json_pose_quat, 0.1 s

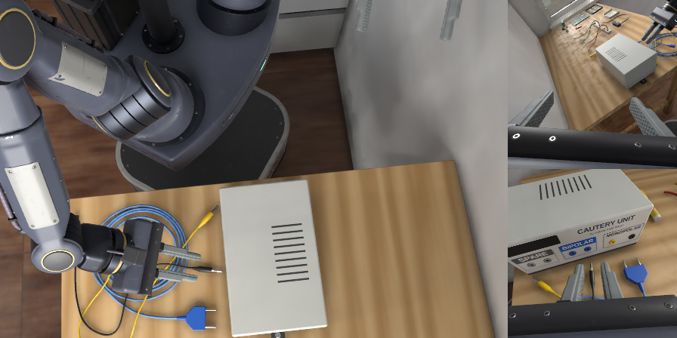R 278 -390 72, 72 28 -63, 36 -93 0, 24. L 406 34 299, 29 -81 -51, -90 -6 -42, 110. Camera 412 -410 922, -14 25 -96, 88 48 0
{"right": {"position": [0.278, -0.390, 0.072], "rotation": [0.078, -0.888, -0.167, -0.421], "gripper": 0.024}, "left": {"position": [0.406, 0.034, 0.299], "rotation": [0.172, 0.561, -0.663, 0.465], "gripper": 0.110}}

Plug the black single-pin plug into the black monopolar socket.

{"right": {"position": [0.278, -0.384, 0.055], "rotation": [0.082, -0.890, -0.173, -0.414]}}
